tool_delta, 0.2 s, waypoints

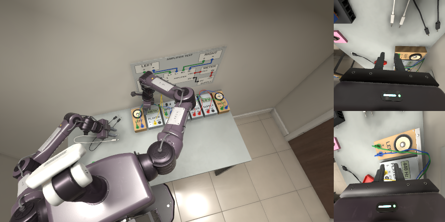R -138 1122 566, -17 95 -26, -10 25 96, 27. L -324 1123 412, 51 86 7, -14 0 99, 27. Base. Camera 2067, 0 89 45, 100 0 0

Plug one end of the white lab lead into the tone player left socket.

R499499499500500500500 L499499500500500500500 B514527509
